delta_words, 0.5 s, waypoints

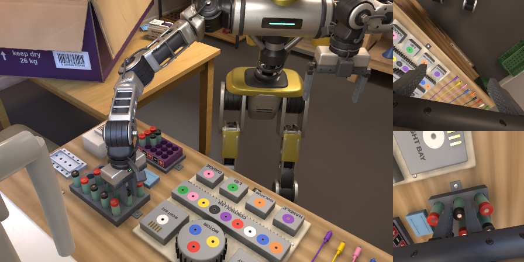R -177 729 654, 0 100 0, -63 0 -78, 20. L 334 475 750, 0 100 0, 100 0 -7, 110. Base. Camera 797, 0 62 79, 100 -1 0

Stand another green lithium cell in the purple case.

R up 55 away 4 cw 5 close 6 L right 0 B500500500
